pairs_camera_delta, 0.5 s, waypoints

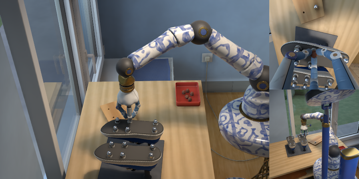R -21 115 1667, 6 80 60, 91 21 -36, 13, tips 0 -15 146, 13 7 145, -12 7 145. Base. Camera 1278, -6 -80 -60

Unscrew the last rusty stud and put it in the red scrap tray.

position x=+49 y=-56 z=+30 rotation rx=+0.7 ry=+9.1 rz=+7.1 grip=-13 thumb thumb_x=+0 thumb_y=+9 thumb_z=-4 index index_x=-9 index_y=-6 index_z=-5 middle middle_x=+9 middle_y=-7 middle_z=-5 | base forward=+0 left=+0 turn_left=+0.0
